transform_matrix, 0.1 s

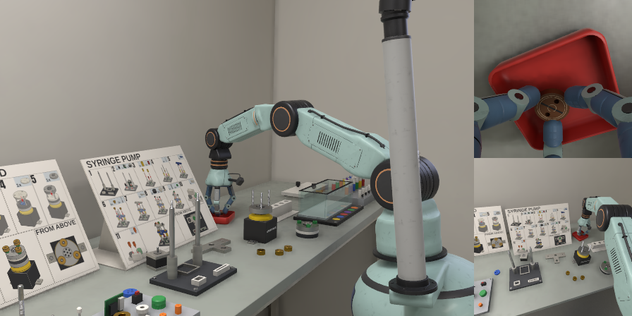R 636 -213 933, 0 -1 -100, 58 82 0, 26, tips 0 -21 146, 17 10 146, -19 11 146. Base. Camera -259 1156 1340, 51 -85 -13, -86 -52 1
matrix: -0.815 0.579 0.004 0.636 0.579 0.815 -0.005 -0.213 -0.006 -0.002 -1.000 0.933; gripper: 0.026; thumb: 0.000 -0.021 0.146; index: 0.017 0.010 0.146; middle: -0.019 0.011 0.146
base: 0.000 0.000 0.000

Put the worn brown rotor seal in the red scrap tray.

matrix: -0.815 0.579 0.004 0.636 0.579 0.815 -0.005 -0.213 -0.006 -0.002 -1.000 0.925; gripper: 0.011; thumb: 0.000 -0.012 0.143; index: 0.007 0.004 0.141; middle: -0.008 0.003 0.141
